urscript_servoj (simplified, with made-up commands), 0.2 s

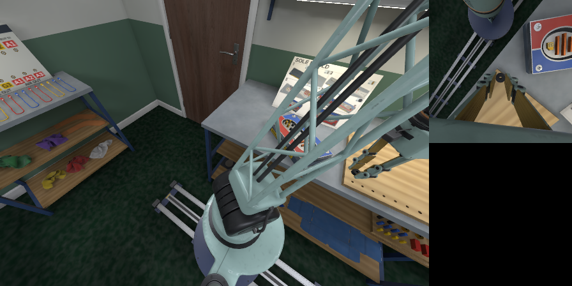R joints 129 15 133 -2 31 -160, -289 -387 104, -2 0 -100, 53 -85 -1, 27. Torso joints 21. Base. Camera 23 147 595, 36 -52 -77, -83 -56 0
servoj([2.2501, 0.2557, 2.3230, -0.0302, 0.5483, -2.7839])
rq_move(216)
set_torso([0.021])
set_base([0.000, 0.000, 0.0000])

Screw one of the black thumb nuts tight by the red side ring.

servoj([2.1749, 0.2149, 2.3770, -0.0024, 0.5479, -2.8545])
rq_move(255)
set_base([0.000, 0.000, 0.0001])
